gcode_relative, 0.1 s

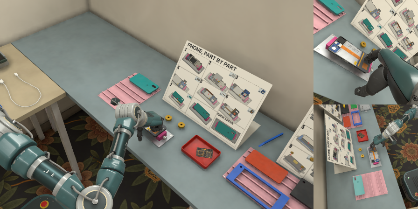R 509 -345 883, 0 -1 -100, 100 -9 0, 80, tips 14 -1 124, 24 94 125, 6 94 126, -10 40 66, -21 39 59. Base. Camera -52 -857 1798, 54 46 -71, 65 -76 0

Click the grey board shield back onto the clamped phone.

G91 G1 X0.3 Y0.3 Z-2.6 A0.0 B0.0 C0.0 S80.6
